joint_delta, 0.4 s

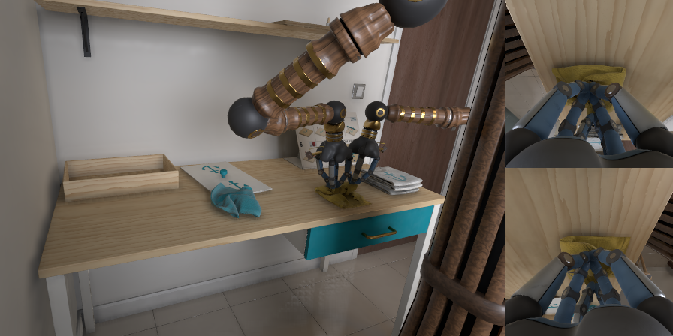R joints 59 53 -112 119 51 -82 -68, 489 -102 67, 0 17 -98, -70 70 12, 1, tips 0 -7 179, 11 0 178, -1 14 179, -8 3 181. L joints 46 51 -110 117 49 -83 -59, 474 15 69, 0 -17 -99, 71 69 -12, 1, tips 0 10 180, 10 1 179, -1 -10 179, -13 -3 181. Torso joints 490. Base. Camera -416 814 498, 85 -42 -32, -42 -90 7

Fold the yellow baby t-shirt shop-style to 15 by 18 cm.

R499506510518509485510499t500529480i462500471m501462471r542498465 L502507505523504487507499t500484491i482500489m500519488r524504485 B500500500
